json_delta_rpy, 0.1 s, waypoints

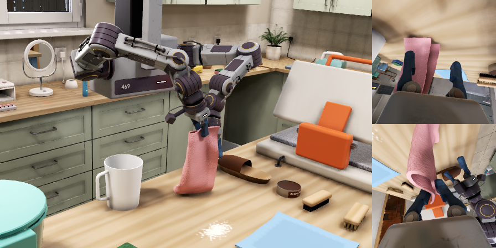R 442 -42 228, -3 42 -91, -100 2 5, 4. L 372 60 111, 33 -38 -86, 59 80 -12, 72. Base. Camera 1371 -933 671, -71 63 -31, 65 76 6

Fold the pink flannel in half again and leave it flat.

{"right": {"position": {"x": -24.0, "y": -3.9, "z": 48.0}, "rotation": {"roll": 0.1, "pitch": 0.6, "yaw": 0.2}, "grip": 0.01}, "left": {"position": {"x": 7.9, "y": -3.5, "z": 10.4}, "rotation": {"roll": -9.2, "pitch": -9.3, "yaw": -16.0}}, "base": {"forward": 0.1, "left": -0.1, "turn_left": 0.0}}
